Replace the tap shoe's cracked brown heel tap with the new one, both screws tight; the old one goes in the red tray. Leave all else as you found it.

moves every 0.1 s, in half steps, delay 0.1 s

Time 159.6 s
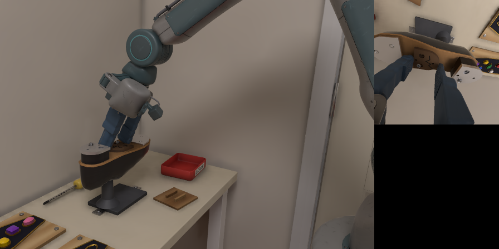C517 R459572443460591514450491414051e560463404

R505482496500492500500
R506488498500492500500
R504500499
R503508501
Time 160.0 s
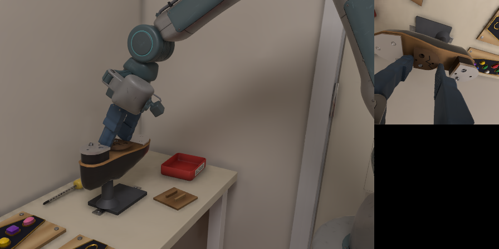C517 R459571442460591512454491412051e561462404

R502506499500500500510
R502502499
R502498499500500500507
hold
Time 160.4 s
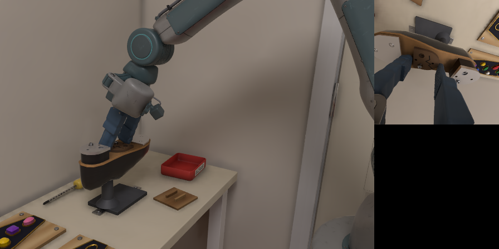C517 R459572442460591512454491412061e560463404

hold
R502498499
R501498497
hold
hold
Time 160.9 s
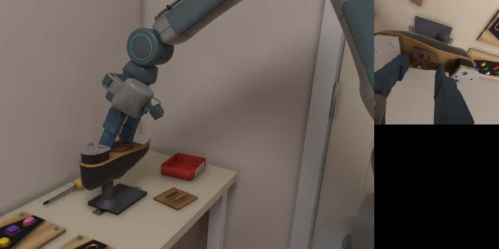C517 R459572442460591512454491412058e560463404

hold
R502482499502498499500
R504468500507494495500
R507472502523480483500
R507486506542464471468
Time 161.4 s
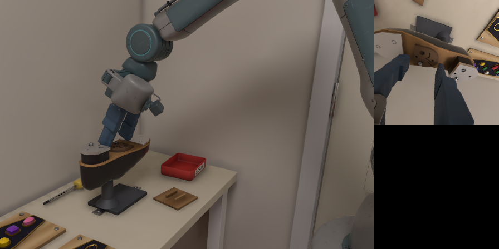C517 R459569442461591513455494411058e561462403

R508496512556454459500
R510494517564448455500
R511492522567446453500
R512490524567446452500
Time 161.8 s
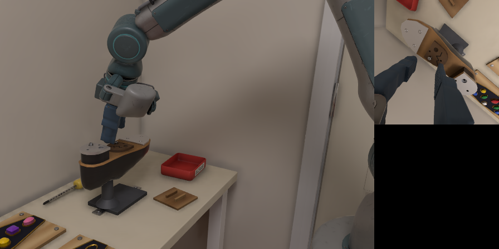C517 R461568444478590538490536407032e557464399

R511490524568446452500
R509490525567446453500
R509490524568446453500
R508490524568446451500
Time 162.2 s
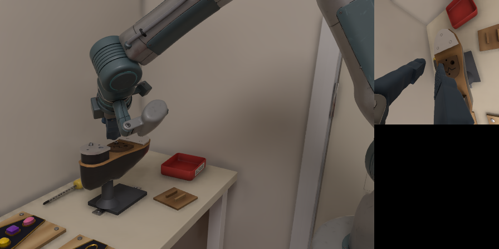C517 R462566449483569570542569441026e551466394

R506488520567444452500
R504490520567444452500
R502490514567444453500
R498492513566446455500
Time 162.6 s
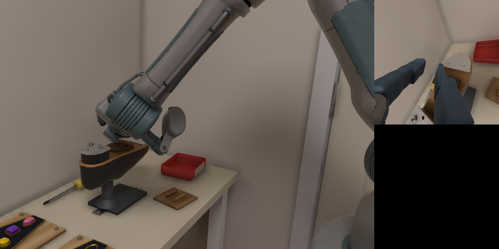C517 R463565454469538587579562501026e547469392

R496494507562450459500
R498498503555456464500
R498502499540468474500
R500506500521482485500
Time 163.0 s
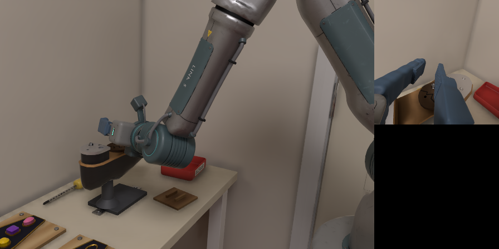C517 R462564455444513582582523553026e543472396

R500504500509492495500
hold
hold
R503498500500500500500
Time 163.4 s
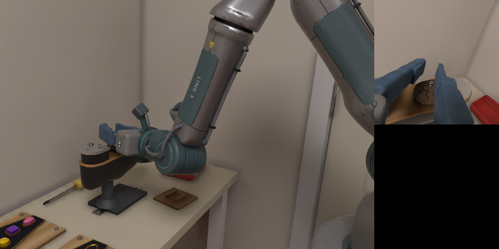C517 R462566455438509578578511562026e541473398

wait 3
R503500500500500500490
R504504498
R504506498
R503506500
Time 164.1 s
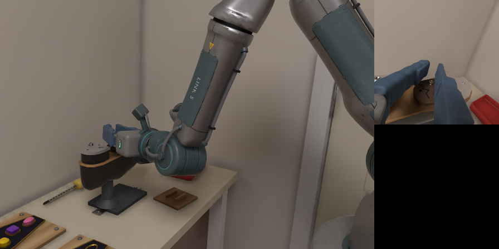C517 R462566455438509578578511562016e541473398

R502506501
R502506501
R503506500
R503506500
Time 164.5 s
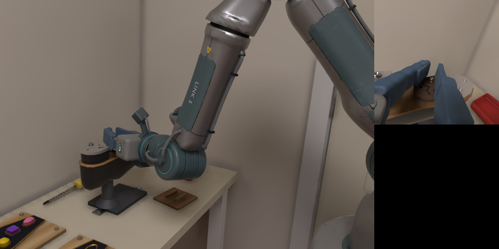C517 R462568455437509578578511562016e539475398

R503506500
R503498500
hold
hold
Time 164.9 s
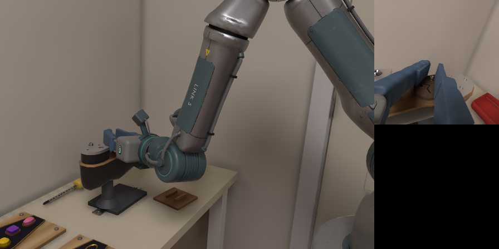C517 R462569455438509578578511562016e539475398

hold
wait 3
R501496498500500500491
hold
hold
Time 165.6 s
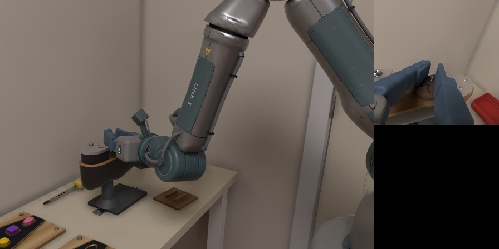C517 R462569455438509578578511562009e539475398

R500498500
hold
R503498500500500500497
hold
